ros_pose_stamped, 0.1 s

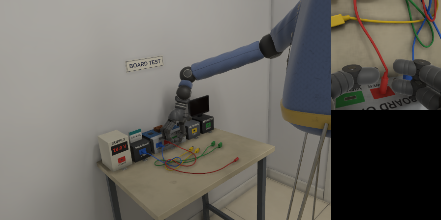R 780 -276 55, 8 41 -91, 19 89 42, 17, tips 0 -20 157, 15 19 159, -15 19 159. Base. Camera 53 648 585, 60 -74 -29, -79 -60 -10
pose: {position: {x: 0.7799, y: -0.2762, z: 0.0548}, orientation: {x: 0.102, y: 0.971, z: 0.215, w: 0.021}}
gripper: {position: 0.0169}
thumb: {thumb_x: 0.0000, thumb_y: -0.0203, thumb_z: 0.1569}
index: {index_x: 0.0152, index_y: 0.0189, index_z: 0.1590}
middle: {middle_x: -0.0152, middle_y: 0.0194, middle_z: 0.1588}
base: {forward: 0.0000, left: 0.0000, turn_left: 0.000}

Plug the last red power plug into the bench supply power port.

pose: {position: {x: 0.7658, y: -0.2763, z: 0.0731}, orientation: {x: 0.112, y: 0.971, z: 0.212, w: 0.020}}
gripper: {position: 0.0221}
thumb: {thumb_x: 0.0000, thumb_y: -0.0240, thumb_z: 0.1587}
index: {index_x: 0.0152, index_y: 0.0212, index_z: 0.1603}
middle: {middle_x: -0.0152, middle_y: 0.0215, middle_z: 0.1603}
base: {forward: 0.0001, left: 0.0000, turn_left: 0.000}
